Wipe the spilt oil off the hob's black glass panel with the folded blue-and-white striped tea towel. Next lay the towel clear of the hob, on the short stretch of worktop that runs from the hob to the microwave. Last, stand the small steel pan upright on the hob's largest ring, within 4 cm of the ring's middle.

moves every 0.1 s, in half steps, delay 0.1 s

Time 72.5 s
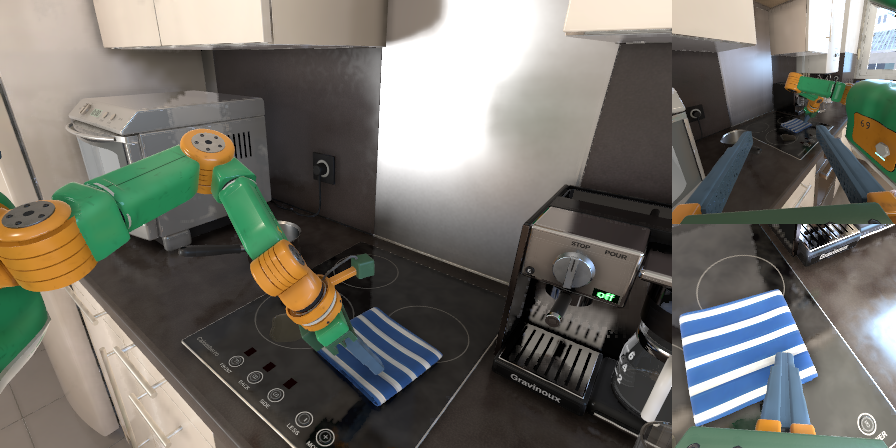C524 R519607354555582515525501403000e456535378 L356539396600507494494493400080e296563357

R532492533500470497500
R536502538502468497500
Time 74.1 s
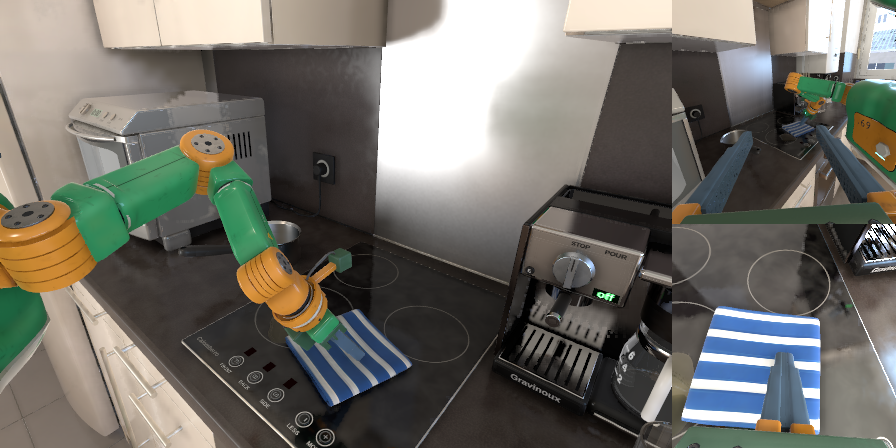C524 R511609362550581531553500415000e455536379 L356539396600507494494493400080e296563357

R470506515500490503500
R472506519500490503500
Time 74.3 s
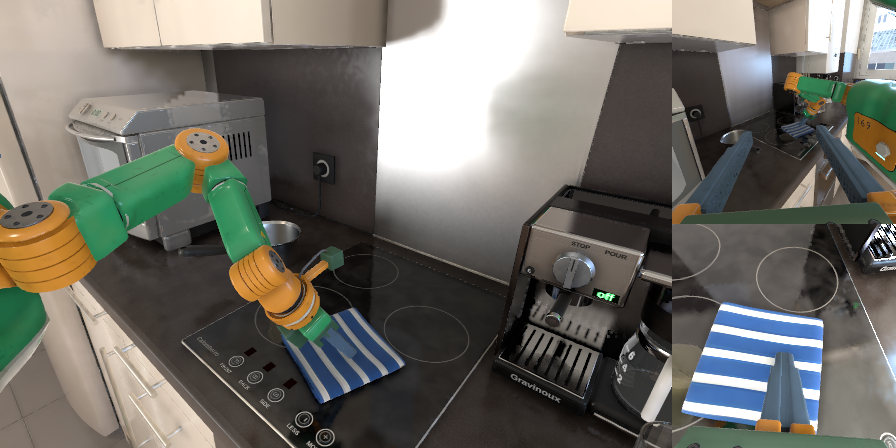C524 R508609363549581532555500417000e453536380 L356539396600507494494493400080e296563357

R474506520499490504500
R477506520499490504500
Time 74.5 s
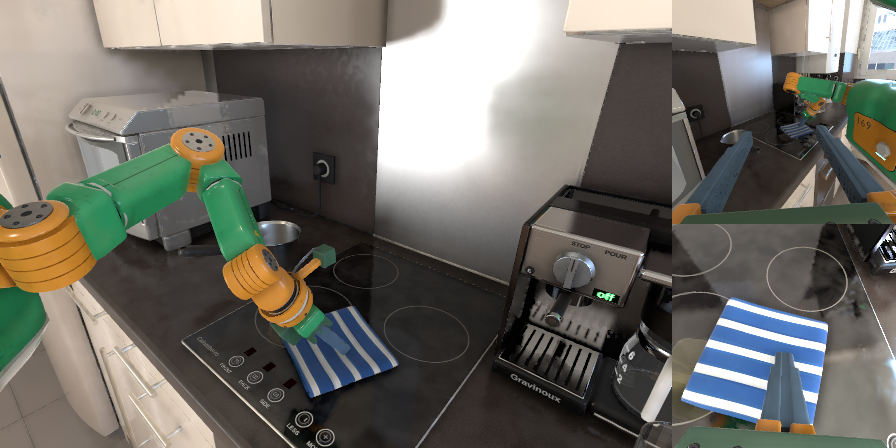C524 R505609365548581534558500419000e451536381 L356539396600507494494493400080e296563357

R478506518500490503500
R477506520500490503500
